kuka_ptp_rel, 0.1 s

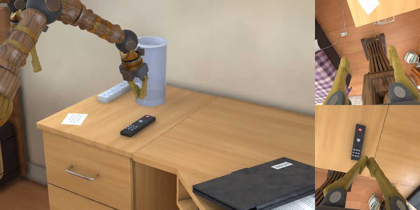R joints 131 -9 -22 80 38 -40 -30, 617 -290 935, 33 0 -95, 0 -100 0, 0. L joints 155 -4 31 95 -12 -60 36, 428 45 1029, 0 0 -100, 0 -100 0, 100. Torso joints 318. Camera -717 -1245 1571, 77 51 -38, 55 -83 -1

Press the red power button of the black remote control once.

R: PTP_REL {A1 -3.25, A2 -0.34, A3 -0.19, A4 -4.14, A5 0.58, A6 1.09, A7 1.38}
R: GRIP(0.2)
L: PTP_REL {A1 0.03, A2 0.01, A3 0.02, A4 -0.07, A5 0.01, A6 -0.10, A7 -0.01}
